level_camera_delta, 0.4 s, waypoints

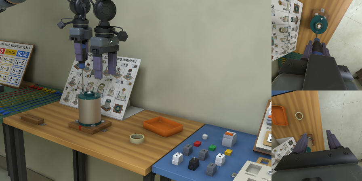R -100 225 1030, 0 100 1, -56 1 -83, 62. L -221 214 1273, 1 100 -1, -42 -1 -91, 30. Base. Camera 514, 0 27 96, 100 -1 0

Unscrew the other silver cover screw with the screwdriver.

R500500500 L501498499500605500471 B500500500
